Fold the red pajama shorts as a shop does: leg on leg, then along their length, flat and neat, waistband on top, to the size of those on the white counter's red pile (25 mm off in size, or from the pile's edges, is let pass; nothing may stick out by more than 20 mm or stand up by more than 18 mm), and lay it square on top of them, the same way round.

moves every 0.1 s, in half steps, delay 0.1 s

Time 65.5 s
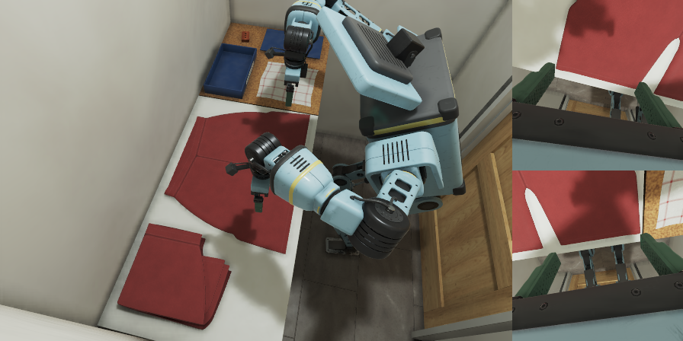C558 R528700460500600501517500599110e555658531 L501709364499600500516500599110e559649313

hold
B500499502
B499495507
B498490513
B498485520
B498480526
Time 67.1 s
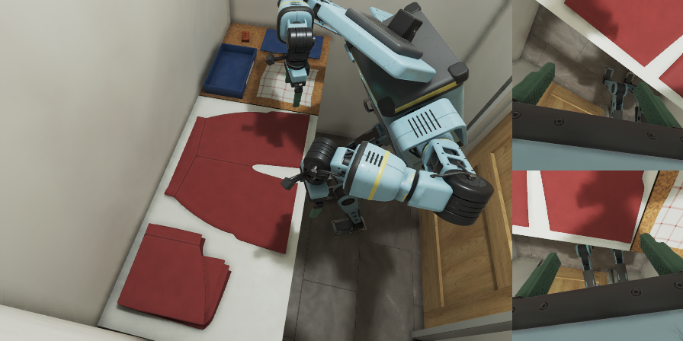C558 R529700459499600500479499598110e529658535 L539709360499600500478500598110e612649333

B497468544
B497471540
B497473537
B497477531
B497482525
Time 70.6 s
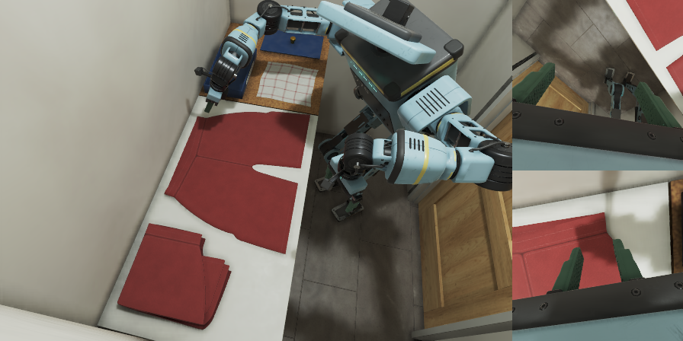C558 R446739479460591507517500599039e509682539 L559709363499600500460500592110e635649351

R457540508501506506497
R464536506499504504500
R469530505500504503500
R483516503
hold
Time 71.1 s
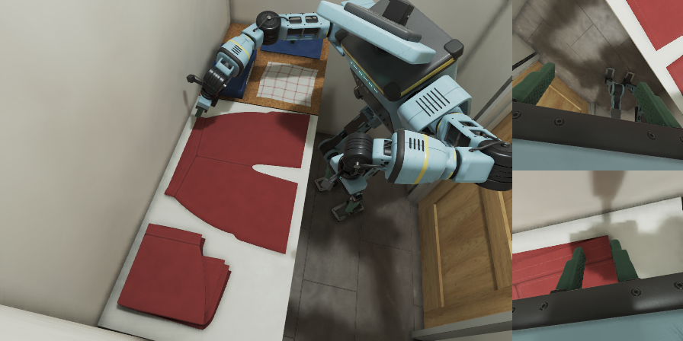C558 R437748480458590509521500598036e509687534 L559709363499600500460500592110e635649351

hold
hold
hold
L501500498
L504500495500498500500
L509500491502496501500
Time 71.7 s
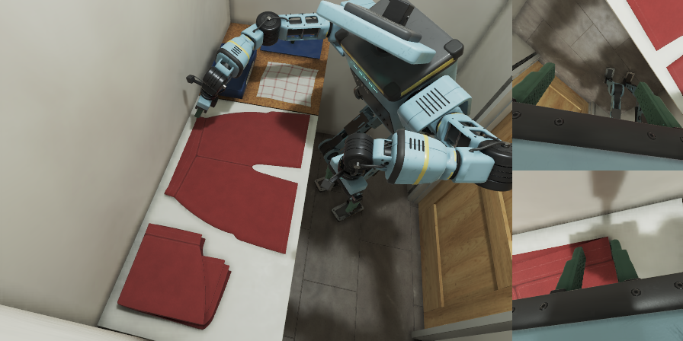C558 R437747480457590509521500598036e509687534 L559709363499600500460500592110e636649351

L512498487502494501500
L516500482500492503500
L521500478502490504500
L525500476503490502500e534510495
L527502473503488502500e536512494
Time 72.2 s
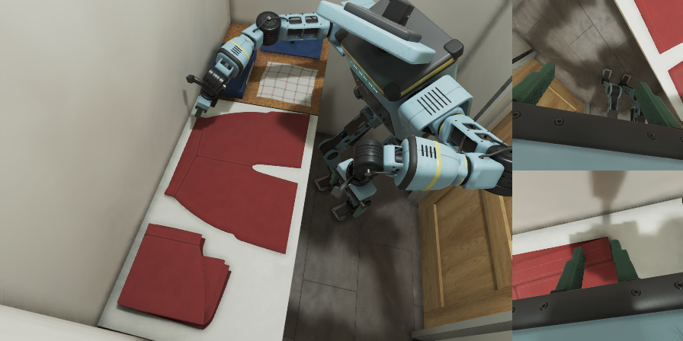C558 R437747480457590509521500598036e509687534 L564709357497600502453497588110e643652349

L529504474504488505500e543522492
L532508474506486505500e546528491
L536512474508484506500e546534491
L536516477508486506500e549540491
L534520480511486505500e546548491
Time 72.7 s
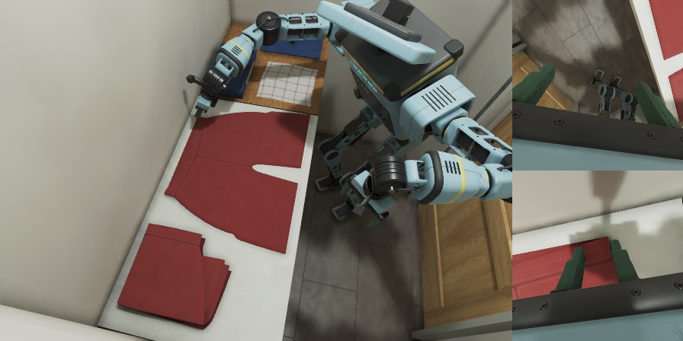C558 R437747480457590509521500598036e509687534 L573711350491599507442489581110e656661347

L531526485513486507500e543556492
L527530493514486508500e537562493
L523534499517488507500e536566494
L515538506518490506500e526574494
L507540515520492507500e520578497
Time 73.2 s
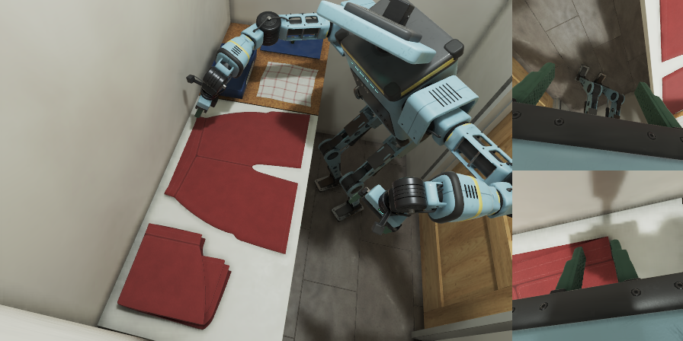C558 R437747480457590509521500598036e509687534 L580720349483596520434473570110e666679345

L498544523523492509500e513584499
Re500500500 L487542535523496509500e500592500
L474542546523500509500e484596501
L459536559525504510500e469596502
L453532568525506510500e456588505
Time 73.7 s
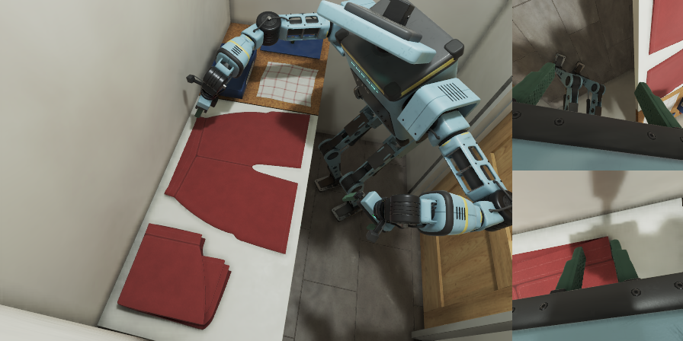C558 R437747480457590509521500598036e509687534 L575732360474588541436453560110e664704345

L446522577525510510500e445580507
L439512587522514511500e431574509
L433504595520516510500e416568513
L432494604519520509500e407556516
L435484611516522509500e400542519
